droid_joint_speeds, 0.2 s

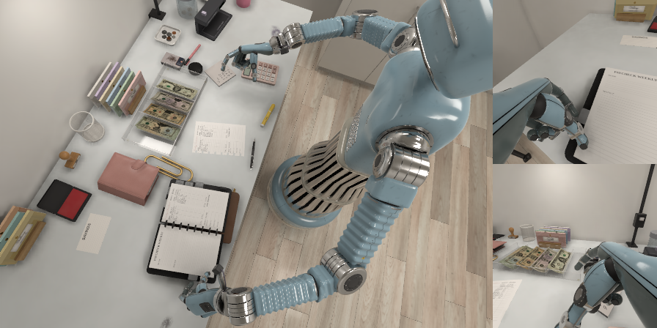R joints 24 58 -29 112 42 -36 66, 561 -143 870, 0 62 -79, 100 0 0, 73, tips 17 22 126, 16 155 128, 7 69 82, -10 63 72, -21 61 63. L joints 0 53 30 76 55 -67 34, 426 621 806, 9 -52 -85, -60 -71 37, 21, tips 17 -58 128, 16 -120 127, 6 -70 81, -9 -63 72, -20 -60 62. Torso joints 364. Camera 392 504 1700, 2 -33 -94, -94 -32 9

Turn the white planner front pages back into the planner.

[0.00, 0.00, 0.00, 0.00, 0.00, 0.00, 0.00, 0.32, 0.000, 0.000, 0.000, 0.000, 0.000, 0.000, 0.000, 0.000, 0.000, 0.000, 0.000, 0.000, 0.000, 0.000, 0.000, -0.02, -0.04, -0.02, 0.13, -0.05, -0.02, 0.11, 0.81, 0.000, 0.000, 0.000, 0.000, 0.000, 0.000, 0.000, 0.000, 0.000, 0.000, 0.000, 0.000, 0.000, 0.000, 0.000, 0.000]
